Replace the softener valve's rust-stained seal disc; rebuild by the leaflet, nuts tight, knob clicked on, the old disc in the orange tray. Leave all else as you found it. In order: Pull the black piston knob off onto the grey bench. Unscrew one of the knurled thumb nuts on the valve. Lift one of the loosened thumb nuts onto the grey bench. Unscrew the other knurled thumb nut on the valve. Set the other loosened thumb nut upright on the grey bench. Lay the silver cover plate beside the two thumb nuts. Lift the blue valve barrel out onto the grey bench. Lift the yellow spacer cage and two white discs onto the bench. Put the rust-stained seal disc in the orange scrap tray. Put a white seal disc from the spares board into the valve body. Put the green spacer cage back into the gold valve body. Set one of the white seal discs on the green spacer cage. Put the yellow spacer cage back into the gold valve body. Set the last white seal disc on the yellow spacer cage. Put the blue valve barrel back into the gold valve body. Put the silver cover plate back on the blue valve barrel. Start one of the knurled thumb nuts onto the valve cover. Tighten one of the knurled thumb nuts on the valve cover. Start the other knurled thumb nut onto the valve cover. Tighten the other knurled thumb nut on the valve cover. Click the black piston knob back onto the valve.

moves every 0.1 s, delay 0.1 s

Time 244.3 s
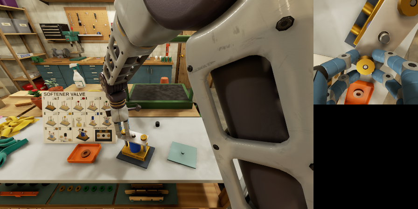C533 R460600347500600500527500404019t519483646i518518647m482517647r482482646e511487287

R500500500500503500500t500505500i500495500m500495500r500505500
R500500500500507500500i500495500m500494500
R500500500500512500500t500505500i500495500m500494500r500505500
R500500500500522500500t500505500i500495500m500494500r500505500
R500500500500533500500t500505500i500495500m500494500r500505500
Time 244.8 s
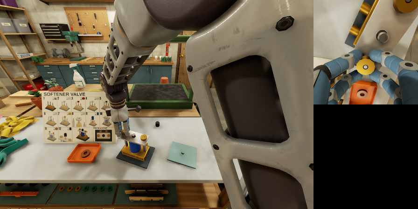C533 R460600347500600500513500401008t519489646i518512647m482511647r482487647e511487287

R500500500500545500500t500505500i500494500m500494500r500505500
R500500500500553500500t500499500i500499500m500499500r500506500
R500500500499557500500i500500499m500500499
R500501500499558500500t499504498i500494497m500493497r500505498
R500501500500558500500t499509497i500489496m500487495r500508496
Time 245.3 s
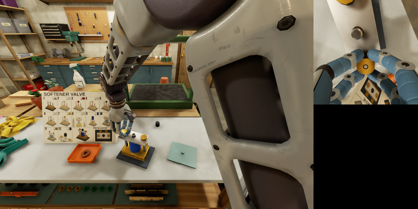C533 R460600347500600500432500427005t519490647i518511647m482510648r482491648e511487287

R500500500500558500500i500488496r500508496
R500500500500558501500r500509496
R500500500500558501500i500491497
R500500500500558501500i500492497
R500500500499558500500
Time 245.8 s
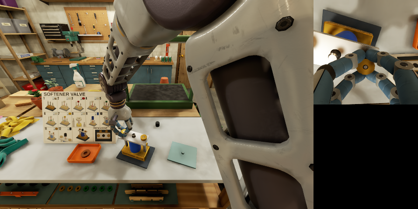C533 R460601347500600500403500523000t519493647i518507647m482507647r482492647e511487287

R501500500499558500500
R500500500500558500500
R500500500500558501500
R500500500500556501500
R500500499500546500500
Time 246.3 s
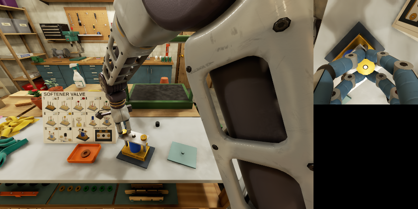C533 R460601347500600500471500596000t519492647i518507647m482507647r482493646e511487287

R500500499500536500500
R500500500500530500500t500507497i500494497r500505497
R500499500500528500500
R500500500500493500500
Ri500493497m500488495r500505498
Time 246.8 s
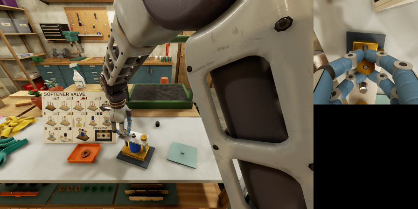C533 R460601347500600500527500596000t519492647i518505646m482509648r482494645e511487287

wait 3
Rt499503499i500495498m500494498r500505498
R500501499t500501500i500499500m500499500r500501500
Rt500499500i500501500m500501500r500499500
R500499500
R500492500t500499500i500501500m500501500r500499500
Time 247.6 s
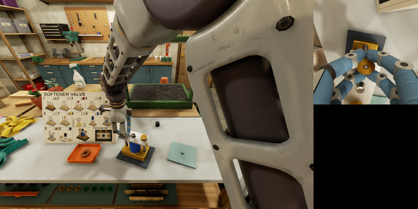C533 R460601347500600500511500599000t520492647i518508647m482508648r482492646e511487287

R501483501t500499500r500498500
R504475505500496500500t500496499i500503499m500503499r500496499
R509475511500490500500t499492500i500507499m500508499r500492500
R519487523500485500500t499490500i500510500m500510499r500489500
R527500533500483500500t499489500i500512500m500511500r500488501
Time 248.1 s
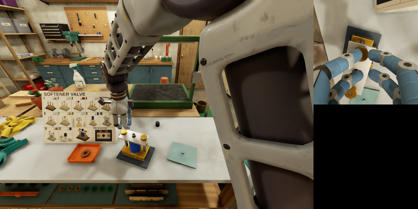C533 R464591352500600500498500600014t519484647i518514646m482515647r482484646e515485286

R532513540500481499500t500490500i500512501m500511500r500488501
R532519540500480499500t500489500i500512500m500512500r500488500
R532524540500479500500t500491500i500510500m500510500r500490500
R532526539501479500500r500494500
R531527538501479500500
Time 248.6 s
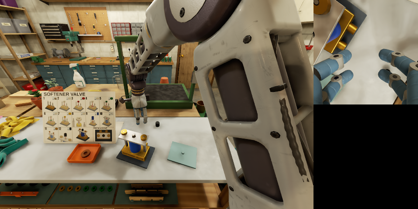C533 R481601373500600500462500593045t519469647i518530647m482530647r482469647e518492300

R530529537501479499500
R530530537500479499500
R530531536500479500500
R529532535501480500500
R527531533501481500500
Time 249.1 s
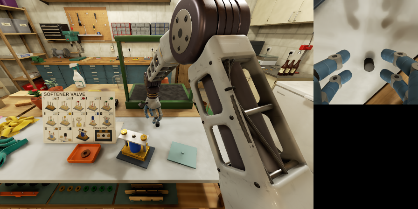C533 R496617392500600499431500572047t519469647i518531647m482531647r482468647e522504317

R521526526501484500500
R515520518501488500500
R507510509
hold
hold
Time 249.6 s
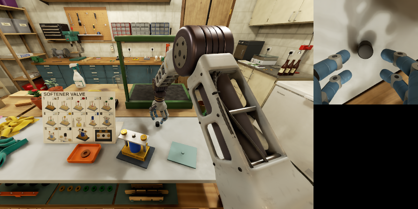C533 R503625400500600500419500559047t519469647i518531647m482531647r482468647e524511324

R500500500
R500502500t500502500i500498500m500498500r500502500
R500513500t500505500i500495500m500495500r500505500
R500522499m500495500r500505500
R501518499t500505500i500495500m500494500r500505500
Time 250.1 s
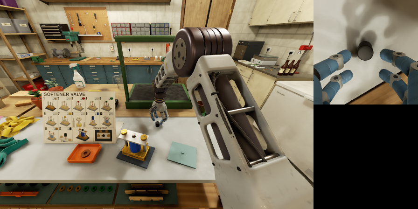C533 R503630400500600500419500559039t519473647i518528647m482528647r482472647e524513326

R501507499t500505500i500495500m500495500r500505500
Rt500505500i500495500m500494500r500505500
Rt500505500i500495500m500494500r500505500
Rt500505500i500495500m500494500r500505500
Rt500505500i500495500m500494500r500505500
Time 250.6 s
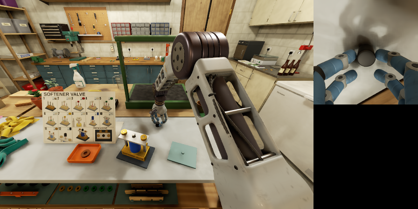C533 R503632400500600500419500559026t519480647i518521647m482519647r482479647e524514327

Rt499500500i500499500m500494500r500505500
Rt500499500m500494500r500505500
Rm500494500r500505500
Rm500494500r500505500
Rm500494500r500505500
